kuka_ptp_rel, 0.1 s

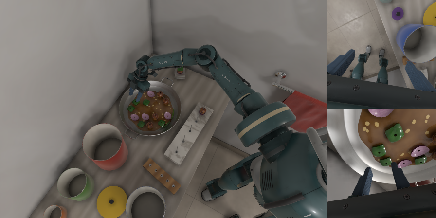R joints 37 89 -69 57 -46 53 -73, 353 -689 72, 38 14 -91, -37 93 -1, 42. L joints 98 9 -82 76 96 -101 69, 480 -11 302, 0 0 -100, 0 -100 0, 110. Torso joints 480. Base. Camera 474 -89 1083, -20 -41 -89, -91 42 1

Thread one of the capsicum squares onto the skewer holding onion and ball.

R: PTP_REL {A1 -0.52, A2 -1.21, A3 -0.13, A4 -1.75, A5 0.99, A6 0.15, A7 -2.12}
L: PTP_REL {A1 0.01, A2 0.02, A3 0.01, A4 0.06, A5 0.01, A6 0.00, A7 0.04}
